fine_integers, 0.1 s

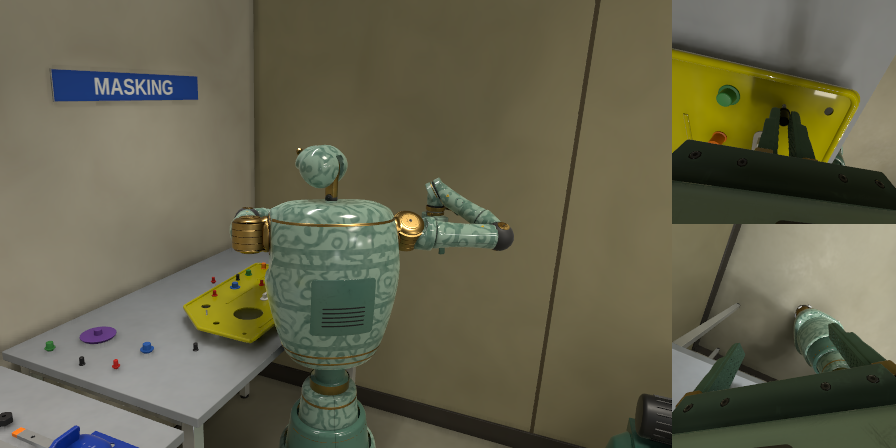R 284 -429 242, -1 0 -100, -98 -18 1, 110. L 542 5 88, -1 -1 -100, -58 -81 2, 13. Base. Camera -1403 291 794, 95 -20 -26, -20 -98 3
28424,-42873,24154,24020,-20064,-104,11000,54206,480,8817,29789,-9550,-122,1255,0,0,0

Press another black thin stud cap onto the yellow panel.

28412,-42848,24166,24044,-20048,-117,11000,54317,370,8369,29793,-9541,-108,0,7,-4,-3
